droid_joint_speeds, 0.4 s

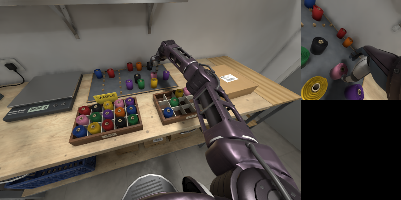R joints 86 27 -68 42 72 -58 0, 723 -214 102, 8 2 -100, 97 21 8, 54, tips 12 6 104, 20 73 105, 5 73 105, -8 34 55, -18 33 50. Torso joints 637. Base. Camera 129 -23 458, 66 -18 -73, -27 -96 0

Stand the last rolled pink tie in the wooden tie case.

[-0.04, 0.00, 0.01, 0.00, 0.00, 0.03, -0.01, 0.33, 0.000, 0.000, 0.000, 0.000, 0.000, 0.000, 0.000, 0.000, 0.000, 0.000, 0.000, 0.000, 0.000, 0.000, 0.000, 0.000, 0.000, 0.000, 0.000]
